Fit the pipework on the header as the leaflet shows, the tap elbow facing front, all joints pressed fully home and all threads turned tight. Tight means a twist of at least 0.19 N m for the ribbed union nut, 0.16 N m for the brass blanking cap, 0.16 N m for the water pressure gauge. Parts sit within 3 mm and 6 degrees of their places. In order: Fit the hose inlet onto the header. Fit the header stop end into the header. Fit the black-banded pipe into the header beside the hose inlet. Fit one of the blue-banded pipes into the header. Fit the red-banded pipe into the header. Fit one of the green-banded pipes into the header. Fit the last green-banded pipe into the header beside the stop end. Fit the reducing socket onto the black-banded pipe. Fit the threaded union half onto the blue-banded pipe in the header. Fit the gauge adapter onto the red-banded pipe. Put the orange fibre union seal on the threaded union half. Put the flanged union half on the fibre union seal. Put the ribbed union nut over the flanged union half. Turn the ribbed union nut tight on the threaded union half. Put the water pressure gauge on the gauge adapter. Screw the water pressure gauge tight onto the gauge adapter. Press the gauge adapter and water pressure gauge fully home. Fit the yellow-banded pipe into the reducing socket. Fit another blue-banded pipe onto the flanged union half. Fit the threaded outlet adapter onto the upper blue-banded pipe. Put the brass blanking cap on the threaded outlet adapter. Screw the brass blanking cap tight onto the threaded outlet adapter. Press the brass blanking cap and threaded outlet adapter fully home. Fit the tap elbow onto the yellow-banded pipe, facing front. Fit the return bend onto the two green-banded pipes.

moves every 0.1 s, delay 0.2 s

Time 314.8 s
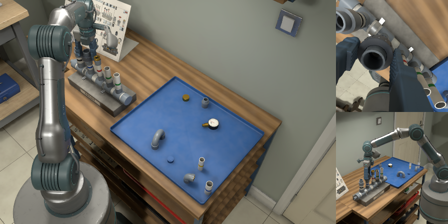C551 R419754531500600500597500475054e415659441

hold
hold
hold
R500509498
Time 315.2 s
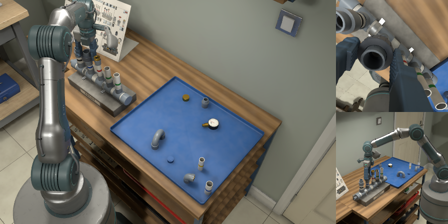C551 R419754531499600501597501475054e415659441

R500510498
hold
hold
hold
R500511497
R500513497
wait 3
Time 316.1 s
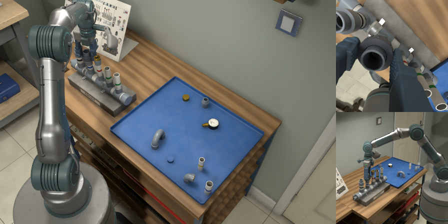C551 R419755531499600501597501475054e415659441

R499509496498505498500
R499506495498511498500
R498506493498519499500
R497506492498525499500
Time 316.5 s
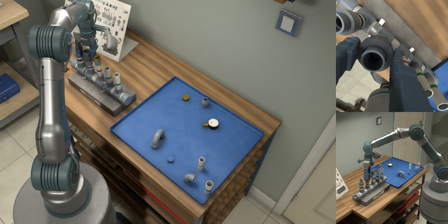C551 R419755531500600501595501468053e415659441

R495506490498533499500
R494506490498539499500
R493506490498542500500
R492506491498542500500
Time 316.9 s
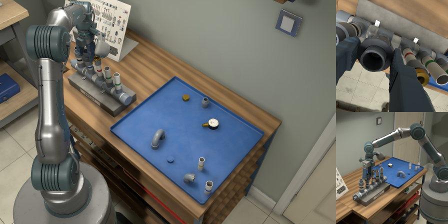C551 R418755529500600501573501432053e414657439

R491506493498542501500
R490506494498542501500
R489506495498542501500
R489506497498543501500
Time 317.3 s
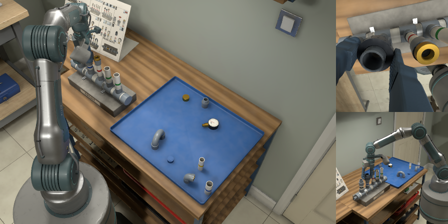C551 R414755527501600501523501403053e413656437

R489506498498543502500
R489506500498542502500
R490506501499542502500
R491506502499542502500
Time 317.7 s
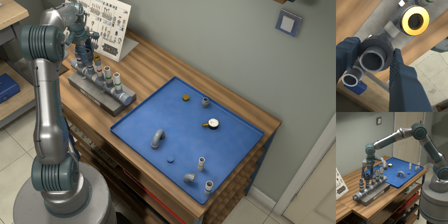C551 R410755527502600501465501406053e411656438

R492506504499542502500
R492506505499542502500
R494506506500542502500
R495506507500542502500
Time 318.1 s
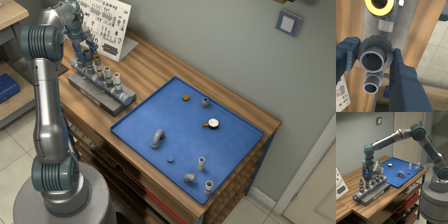C551 R407755529502600500419502441053e410658440

R496506507500542502500
R497506508500543502500
R499506508501543502500
R501506508501542502500
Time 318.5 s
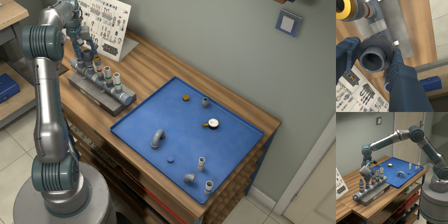C551 R406755533502600499400502496053e409661444

R502506508501542502500
R504506507501542502500
R505506506501543501500
R506506506502543501500
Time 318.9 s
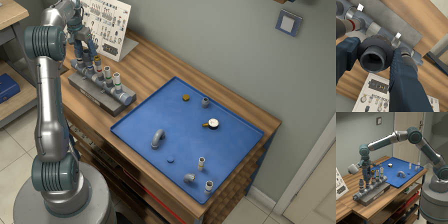C551 R407755537502600498414502551053e410664447

R507506505502543501500
R508506503502542501500
R509506502501543500500
R509506501501543500500
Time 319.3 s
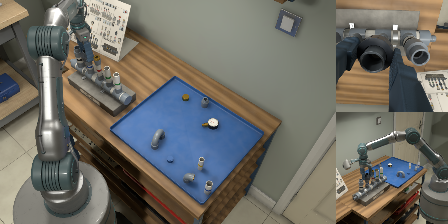C551 R410755539501600498457502590053e411665449

R510506499501543500500
R510506498502542499500
R510506496501542499500
R509506495501543499500
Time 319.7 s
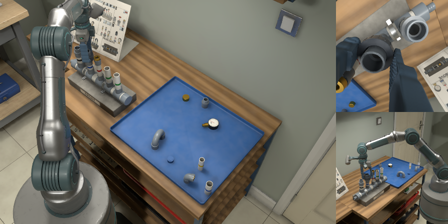C551 R413755540500600498507502600053e413666449

R509506493501543499500
R508506492501543499500
R507506491500542499500
R506506490500541498500
